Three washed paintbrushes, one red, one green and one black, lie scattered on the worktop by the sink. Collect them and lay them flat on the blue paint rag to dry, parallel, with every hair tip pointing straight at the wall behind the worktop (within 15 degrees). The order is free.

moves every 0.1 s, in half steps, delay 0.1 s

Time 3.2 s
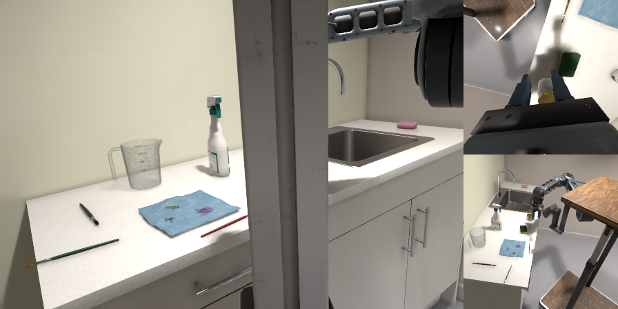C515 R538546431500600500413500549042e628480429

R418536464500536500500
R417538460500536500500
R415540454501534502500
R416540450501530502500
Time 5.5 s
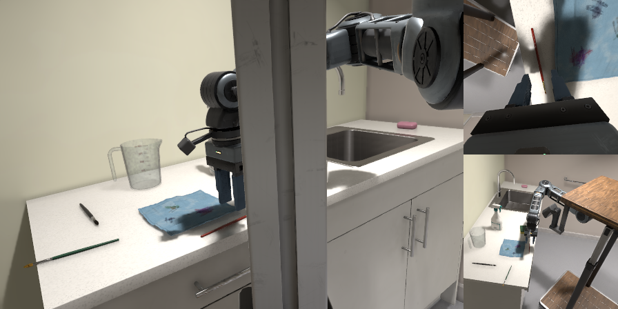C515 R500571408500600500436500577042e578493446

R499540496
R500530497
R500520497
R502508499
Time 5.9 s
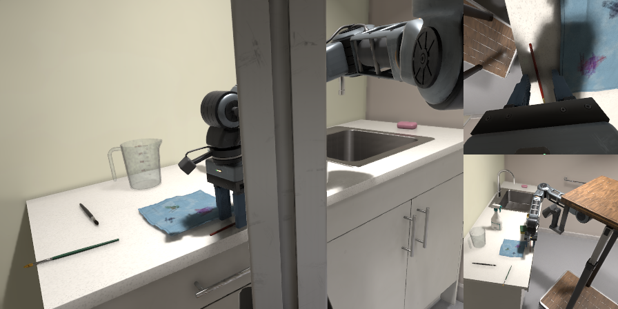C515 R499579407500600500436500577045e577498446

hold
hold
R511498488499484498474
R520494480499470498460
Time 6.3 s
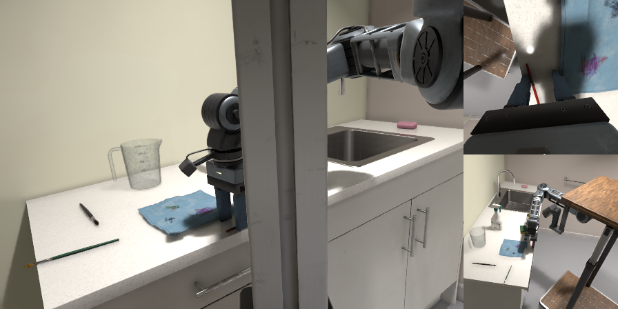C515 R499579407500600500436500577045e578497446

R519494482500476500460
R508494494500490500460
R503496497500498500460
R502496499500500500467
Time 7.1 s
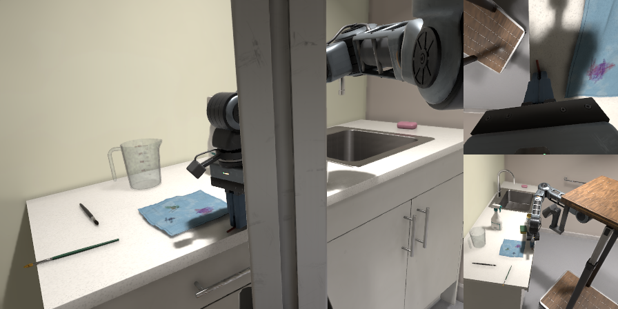C515 R502579405500600500426500567004e579497446

R498488501
R497476503
R491464511
R486460517
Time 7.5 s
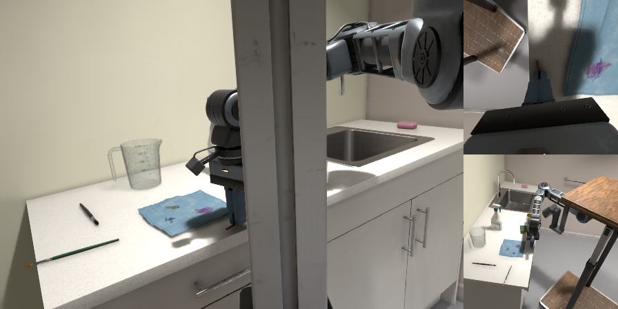C515 R502576405500600500426500567004e579494446

R484466521
R485476520
hold
R497494503
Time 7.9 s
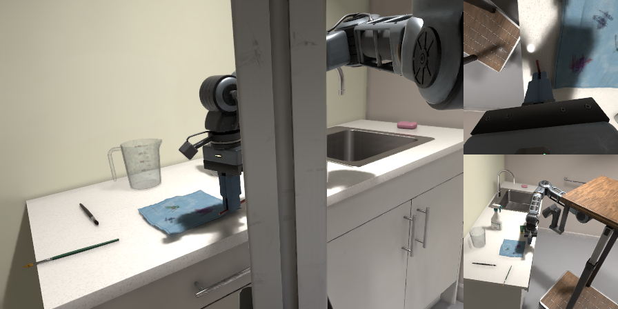C515 R498570410500600500426500567004e579491446

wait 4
R500498497
hold
R500498497
hold
hold
R495492507502492499500
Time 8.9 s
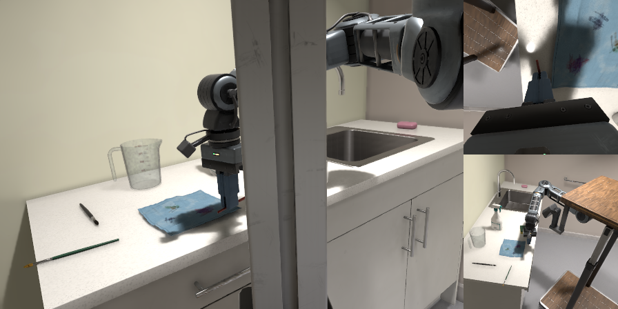C515 R498570410500600500426500567004e578491446

R487486516502482499500
R482484523500462500500
R482488523500444500500
R482494523500430500500
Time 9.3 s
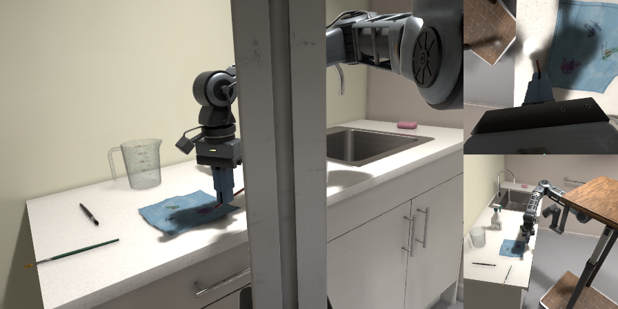C515 R495568414500600500411500546004e577490446

R482496523500426500500
R484500521500424500500
R485502520500422500500
R487506519500422500500
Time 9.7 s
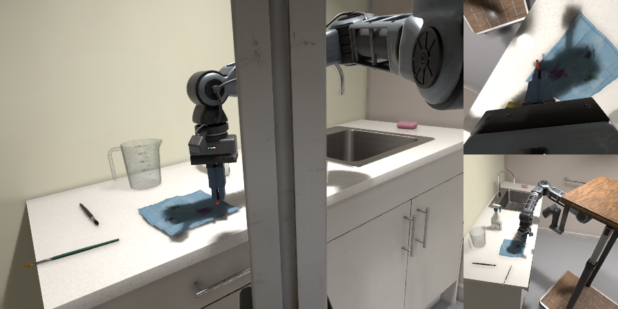C515 R491569419500600500400500494004e575491446

R486510517498424501500
R487518516498432501500
R489524515500446500500
R494532508503468500500
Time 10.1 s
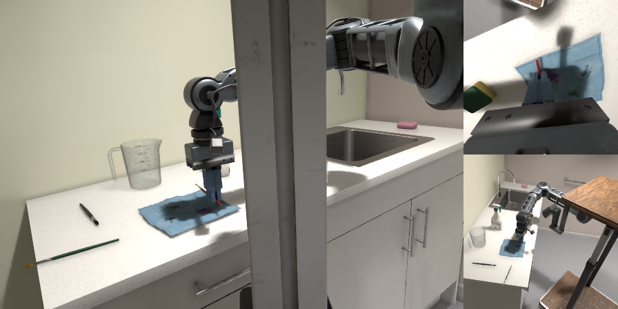C515 R488573423500600500414500449004e573494446

R498534501
R500528500500498500500
R502518499
hold
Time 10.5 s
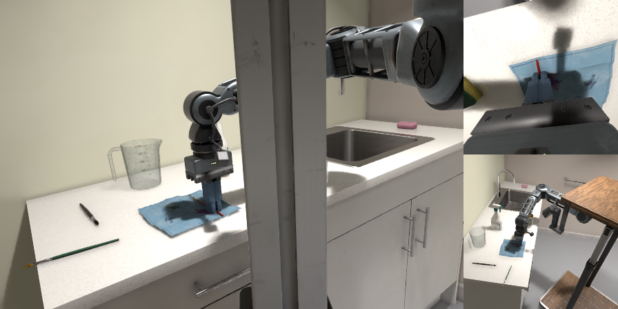C515 R488579423500600500417500444004e572498446

R502504499
hold
hold
R502498499500500500510
R502494499500500500509
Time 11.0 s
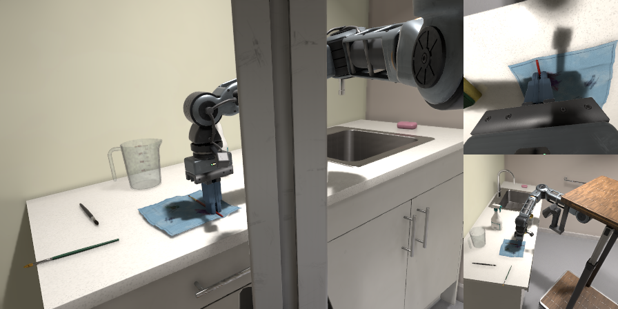C515 R488578423500600500418500443004e572498446

hold
hold
hold
R500492497
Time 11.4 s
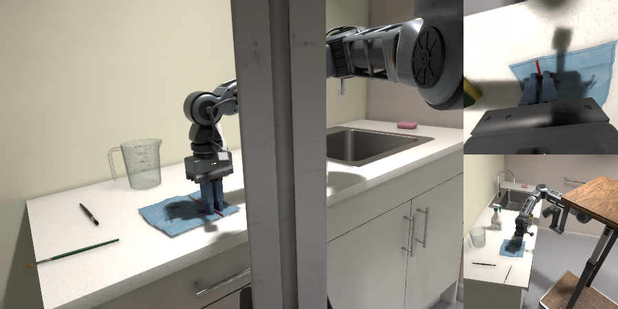C515 R488578423500600500418500443013e572497446

R500478497
R497464497
R499470498e506506500
Re510534502
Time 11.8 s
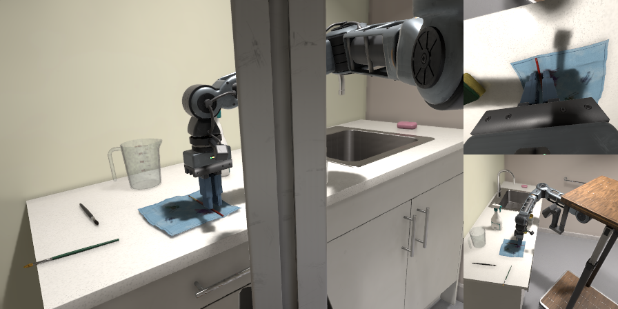C515 R487573423500600500418500443013e573496446

Re510550502
R495492494499504498531e501540502
R473476481495518497500e470522499
R448458466489534493500
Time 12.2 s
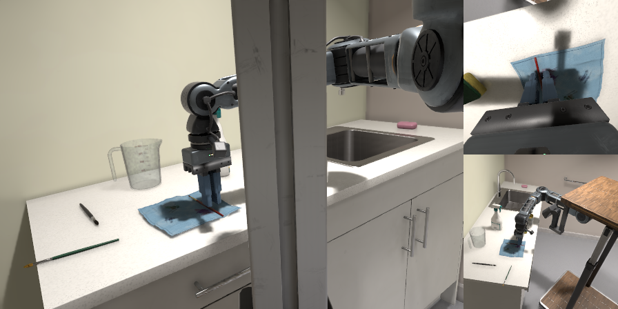C515 R486572422501600498415500448013e571504446

R425460451482552491500
R414472444478566492500
R407478442475574495500
R406484441475576498500
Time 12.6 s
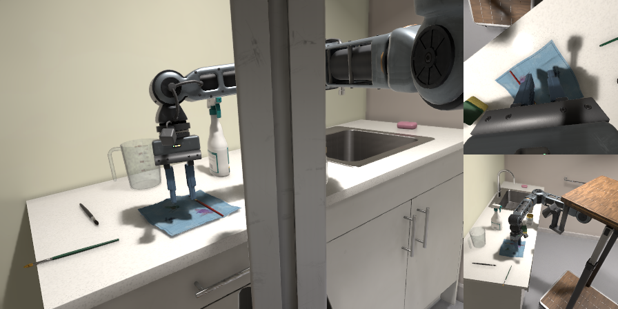C515 R466565410501598479400500496043e555505444

R406492444476576502500
R404496445480576507500
R404498448484578509500
R405504449488576507500
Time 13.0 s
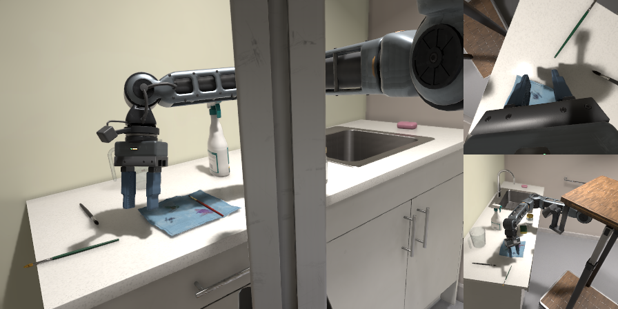C515 R448565400486594470410501543044e543509441

R410508455494570505500
R420512460498562504500
R437510469501548504500
R455510478501536504500
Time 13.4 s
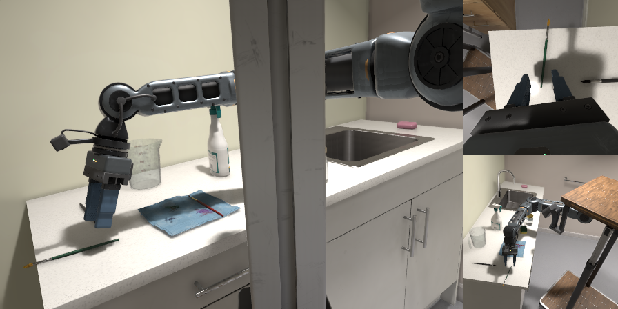C515 R432567391472593476436501577044e533510437

R465512483501528502500
R470514483501522502500
R472520485501516502500
R476526487501512502500
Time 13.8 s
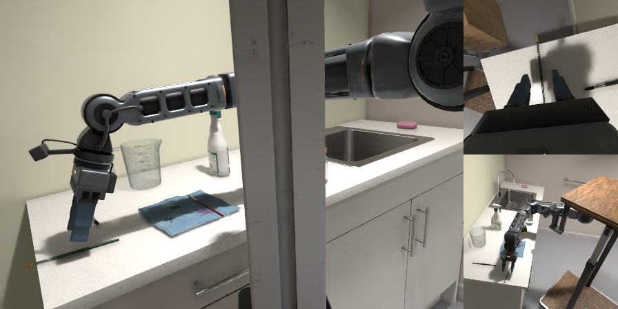C515 R424571388468593481450500587044e527511433

R484532490
R494532492
R500526497
R502516499
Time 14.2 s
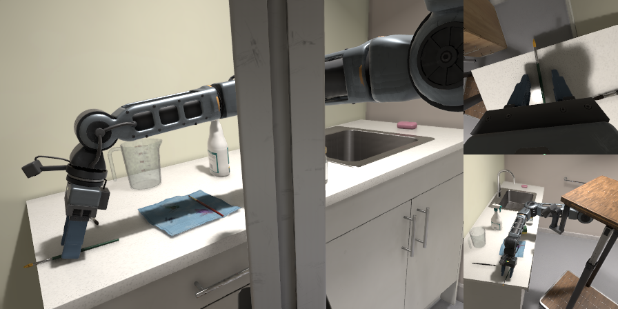C515 R422577387467593482453500588044e524514432

R502512499
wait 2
R502506499500500500475
R502500499500500500460
R502498499500500500460
R502498499500500500460
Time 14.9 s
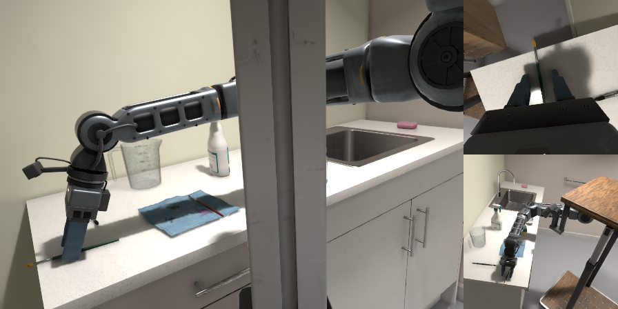C515 R422577387467593482453500588035e524514432

R503498497500500500465
hold
hold
hold
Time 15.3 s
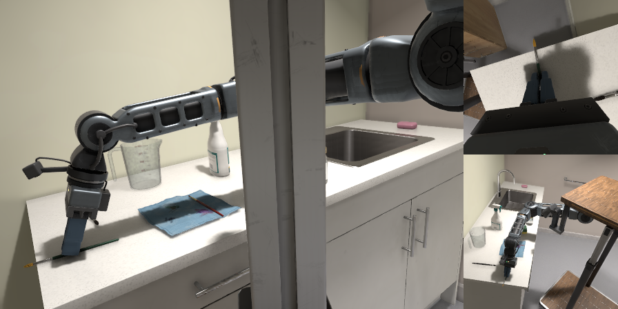C515 R422577387467593482453500588006e524514432

hold
R503496497
R503488497
R502476499
R503462500
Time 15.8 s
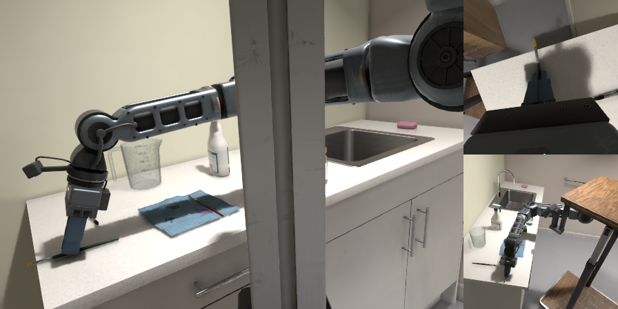C515 R422575387467593482453500588005e525513432

R504458502
R507464502
R507476502
R506486500
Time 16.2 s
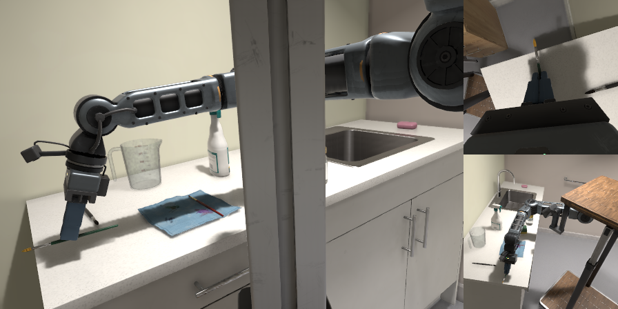C515 R423569388467593482453500588005e526510433

hold
hold
R502496499
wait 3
R502496499
hold
hold
R516486510500502500500
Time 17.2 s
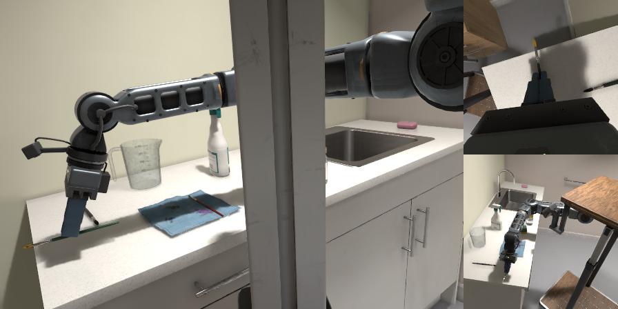C515 R423569388467593482453500588005e526509433

R533478524500504500500
R551474538500516500500
R560476546500530500500
R571478560500550500500
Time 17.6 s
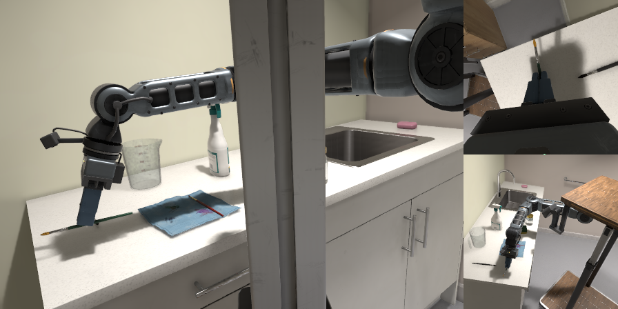C515 R432565395465593486463500593005e536506438

R579482569500566500500
R582488570502576499500
R579492566502580499500e566488520
R577498563500582500500
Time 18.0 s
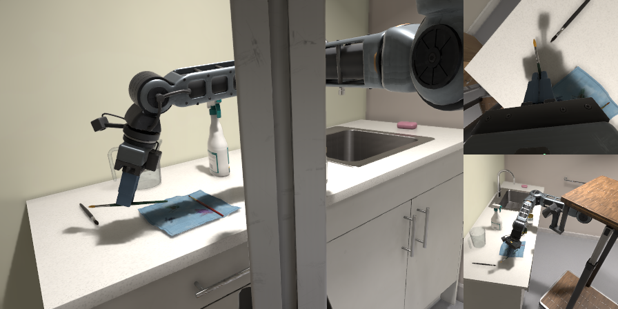C515 R450563412463593508521500598005e552502444

R574504563500584500500
R573512559502582499500
R572518557502580499500
R564530551500568500500
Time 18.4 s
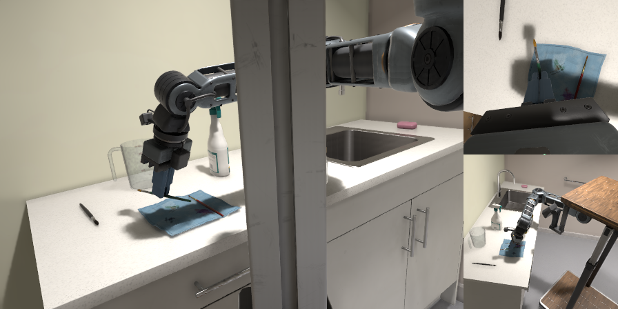C515 R463565423472593525566500575005e562503445

R553540542500552500500
R535544523500530500500
R514540507
R504532499
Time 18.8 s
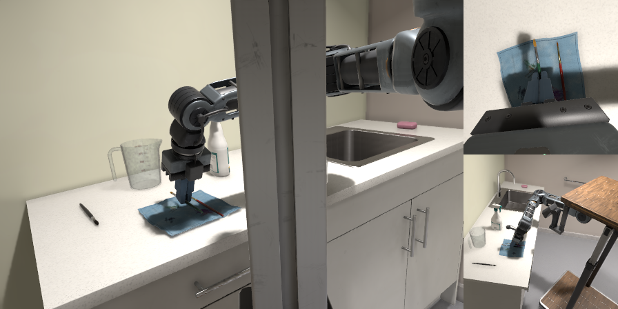C515 R471575429479593531583500556005e566509446

R502520499
R502510499
hold
hold
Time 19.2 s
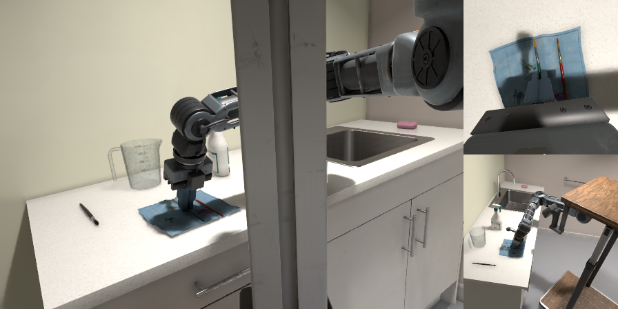C515 R471577429478593531583500556005e566511446

hold
R500496497499500498510
R500492497499500498509
hold
hold
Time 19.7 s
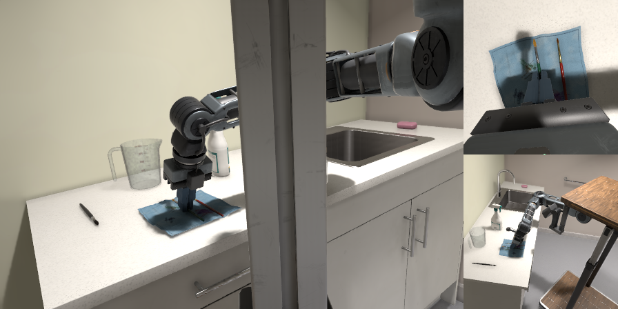C515 R471577429479593530583500556010e566510446

hold
R500492500
R499478498
R499464498
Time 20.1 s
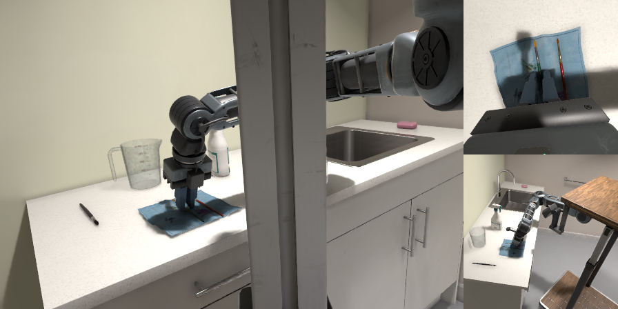C515 R471576429479593530583500556014e565510446

R499472498e503502500
R499486498e503532497
Re505548496
R493492498503500500530e496540495
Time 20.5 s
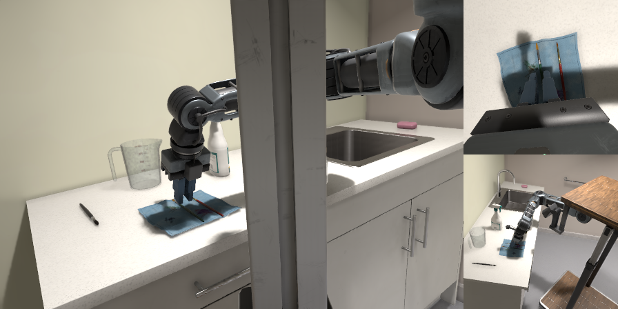C515 R470572429479593530583500556014e566514445

R463474500505500503500e466514494
R428460501509498505500
R405462502511496507500
R396472501512496508500
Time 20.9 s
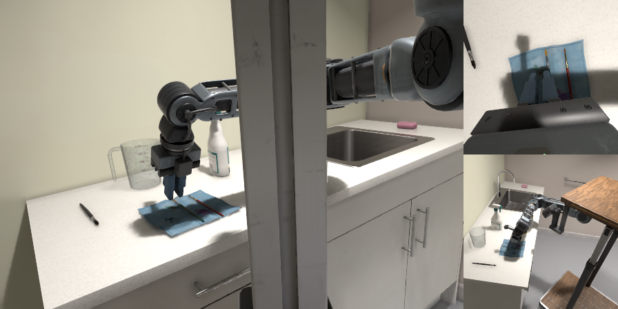C515 R460567429477591534582500557016e555514444

R392484502511498509500
R393490501509498508500
R405496502508496506500
R421500499507496505500
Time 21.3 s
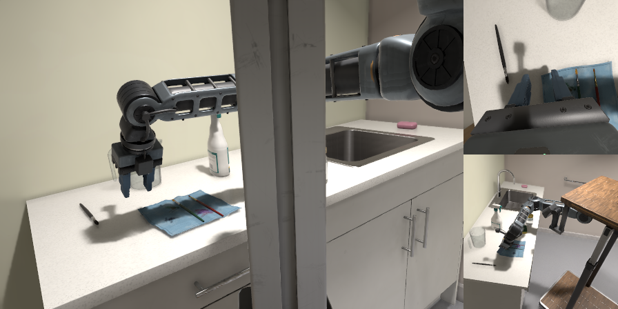C515 R438565430472587539581500559044e537512438

R442502499
R457502499503498503500
R466502500
R467504499
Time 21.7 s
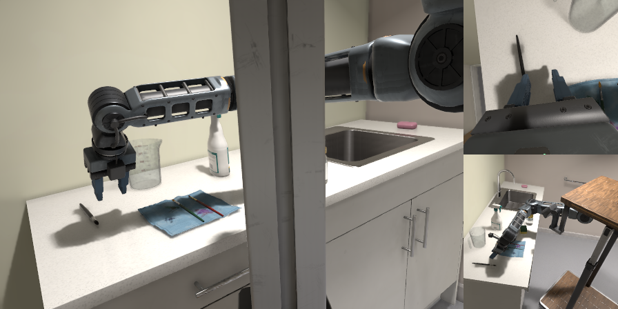C515 R426566430470586541580500560044e529513434

R467504499
R467506499
R469508497
R469510497501498502500e477522482
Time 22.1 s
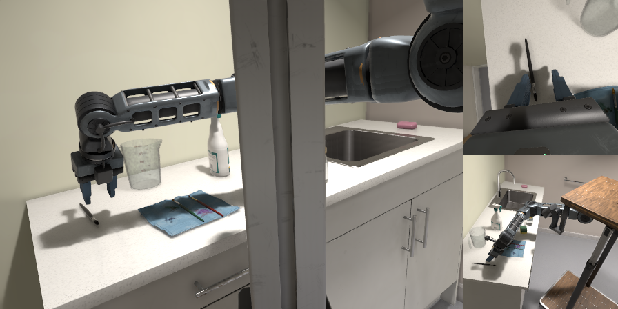C515 R418568430469586541580500560044e523514431

R470516499e478536480
R473524499e478534480
R483530499e484528484
R493530498e489518491
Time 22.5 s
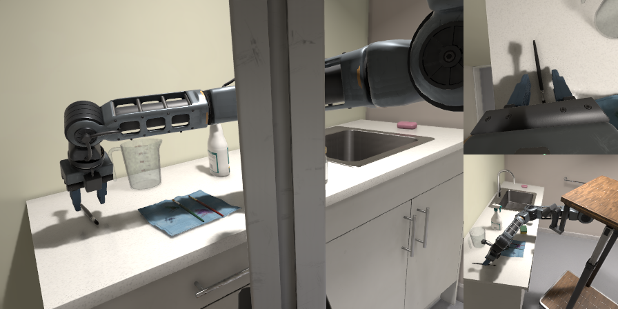C515 R413573430469586541580500561044e519520427

R499524498e497506497
R502516499e497498500
R503506497e501496502
hold
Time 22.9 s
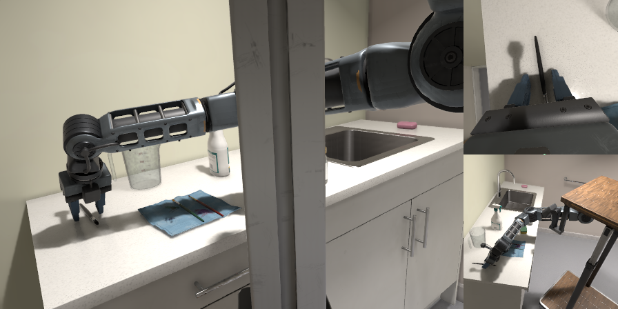C515 R412577430468585541580500561044e518520427

hold
R503504497499500498475
R503498497e497510497
R503494497500500497460e503512497
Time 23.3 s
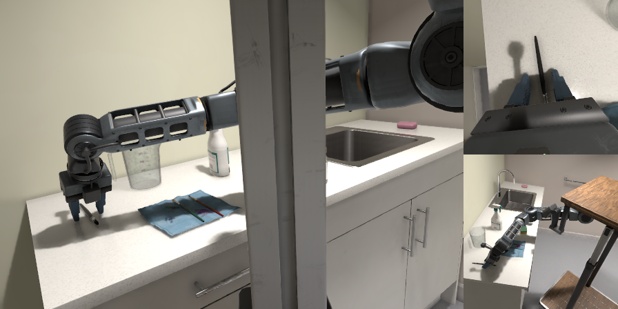C515 R412577430468586541580500561044e518521427

R503492497502500499460
R502494499500500500460
R502494499500500500464
hold
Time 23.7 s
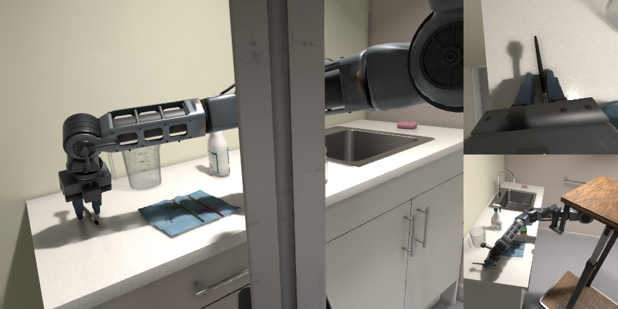C515 R412577430469586541580500561018e518522427

hold
hold
hold
hold
R502486499
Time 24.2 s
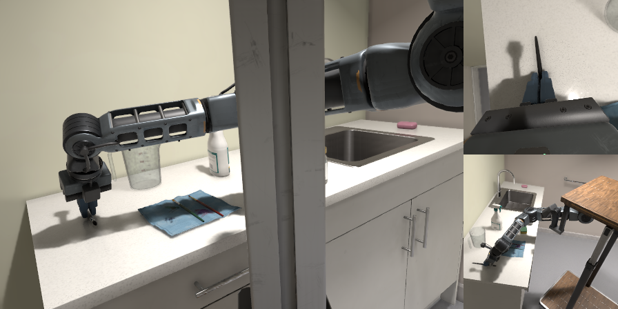C515 R412577430469586541580500561008e518521427

R502476499
R503464497e501498502
R506458498e505500503
R509464498e504494505
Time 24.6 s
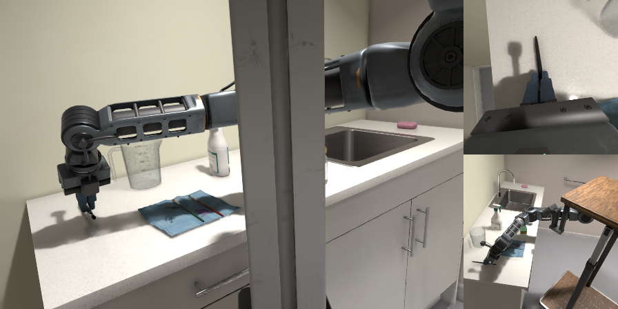C515 R413571430469586541580500561008e519521427

R510474497
R507486496
hold
hold
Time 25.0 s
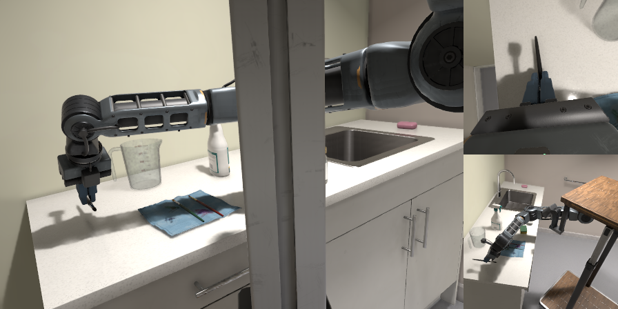C515 R414568430469586541580500561008e520519428

hold
R516486497500498500500
R530478496500492500500
R537476495500480500500
R536482493500468500500
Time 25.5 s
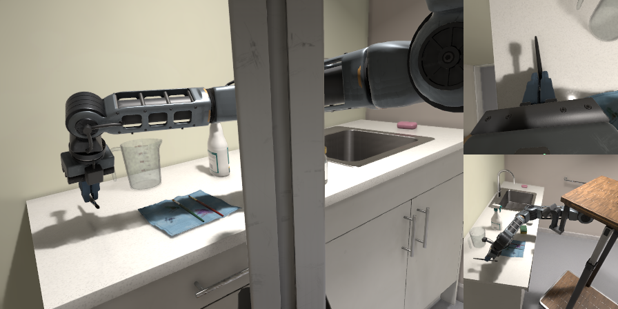C515 R418566429467586540577500564008e525518431

R533486493500458500500
R532488491497450500500
R532488489497438500500
R537488488500428500500
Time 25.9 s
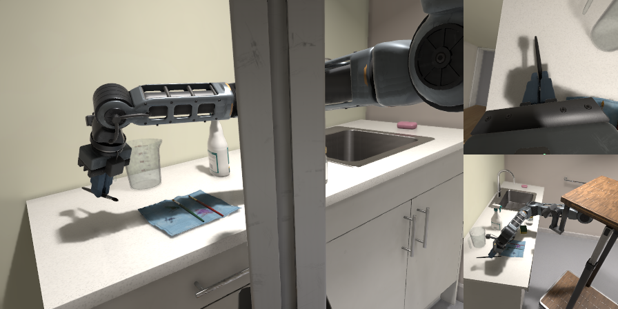C515 R424563428457586527553500585008e538518438

R538490486500422500500
R537492485497420500500
R535494486497420500500
R535496486500420500500
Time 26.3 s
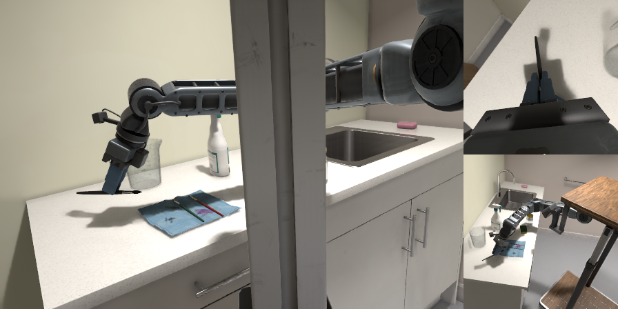C515 R431562426449586500500500600008e551518442

R537496488500420500500e523516502
R538496486500420500500e509522498
R538498486500420500500
R538498486500420500500
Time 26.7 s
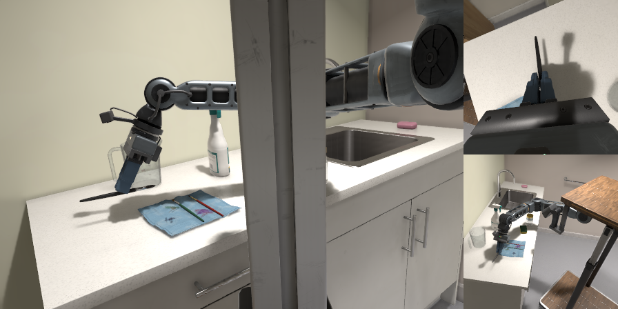C515 R439562423457586473446500584008e554522442

R538498489500420500500
R540500492500420500500
R540502492500420500500
R542504494500420500500
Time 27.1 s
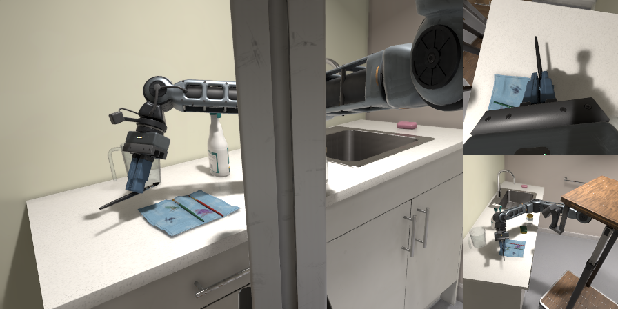C515 R447563422478586453409500542008e548521441

R542506494502420499500
R541508496502422499500
R543510498502422499500
R541514499499422498500e460468489
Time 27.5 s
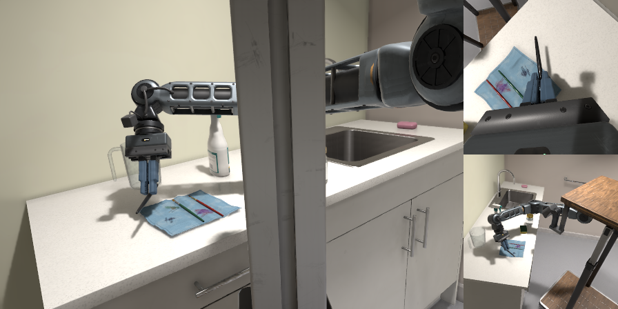C515 R455565421506586449401500487008e540519438

R540522501499432498500e469458494
R535530502500446500500e480458498
R524538501501468502500e492478499
R510536499e496498498
